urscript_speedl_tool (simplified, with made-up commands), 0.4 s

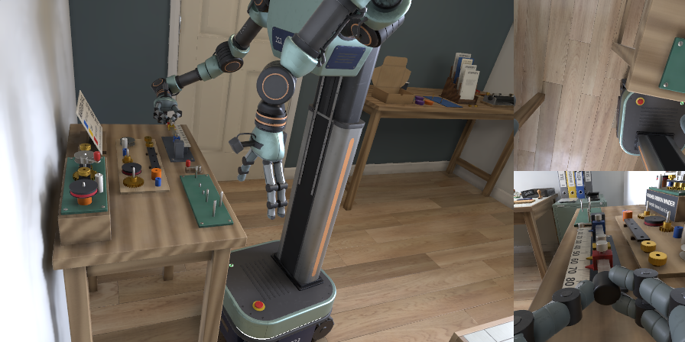R -255 509 1327, 33 19 -93, -94 0 -33, 10, tips 0 -11 144, 12 16 147, -12 17 145. L 62 394 677, 0 100 0, -50 0 87, 126, tips 0 75 145, 12 -74 147, -12 -74 147. Base. Camera 561, 7 45 89, 99 -15 0

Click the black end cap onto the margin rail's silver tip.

right: speedl(in_tool([-0.002, 0.001, -0.017, 0.01, 0.00, 0.01]), a=5)
right: rq_move(255)
right: set_thumb([0.000, 0.000, 0.000])
right: set_index([0.000, 0.000, 0.000])
right: set_middle([0.000, 0.000, 0.000])
left: speedl(in_tool([0.000, -0.001, 0.000, 0.00, 0.00, 0.00]), a=5)
left: rq_move(0)
left: set_thumb([0.000, 0.000, 0.000])
left: set_index([0.000, 0.000, 0.000])
left: set_middle([0.000, 0.000, 0.000])
set_base([0.000, 0.001, 0.001])
